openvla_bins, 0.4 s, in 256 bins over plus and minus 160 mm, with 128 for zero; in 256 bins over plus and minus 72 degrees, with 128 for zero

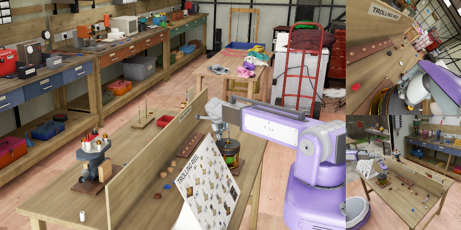R 225 111 1839, 14 93 33, 24 -35 90, 8, tips 11 36 121, 24 57 122, 6 60 123, -8 29 71, -17 30 61. Base. Camera 907, 0 -93 -36

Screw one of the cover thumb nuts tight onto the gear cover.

128 128 128 141 204 155 0 130 124 130 128 130 129 128 130 129 128 128 125 128 129 126 128 128 128
